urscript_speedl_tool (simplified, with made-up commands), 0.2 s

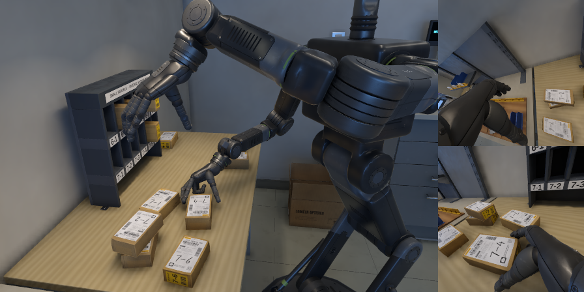R -78 577 879, -1 68 -73, -100 0 1, 96, tips 15 -12 123, 23 105 125, 6 107 125, -10 40 66, -22 39 60. L -127 209 584, 0 100 0, 94 0 33, 96, tips 15 12 123, 21 -106 124, 4 -106 125, -13 -107 122, -28 -104 102. Base. Camera 1412, -1 40 92, 100 3 0

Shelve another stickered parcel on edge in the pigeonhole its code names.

right: speedl(in_tool([0.000, 0.000, 0.000, 0.00, 0.00, 0.00]), a=5)
right: rq_move(0)
right: set_thumb([0.000, 0.015, 0.005])
right: set_index([0.000, -0.015, 0.002])
right: set_middle([0.000, -0.015, 0.000])
right: set_ring([0.000, 0.000, 0.000])
right: set_little([0.000, 0.000, 0.000])
left: speedl(in_tool([0.000, 0.000, 0.000, 0.00, 0.00, 0.00]), a=5)
left: rq_move(0)
left: set_thumb([0.000, 0.000, 0.000])
left: set_index([0.000, 0.000, 0.000])
left: set_middle([0.000, 0.000, 0.000])
left: set_ring([0.000, 0.000, 0.000])
left: set_little([0.000, 0.000, 0.000])
set_base([0.000, 0.000, 0.00])
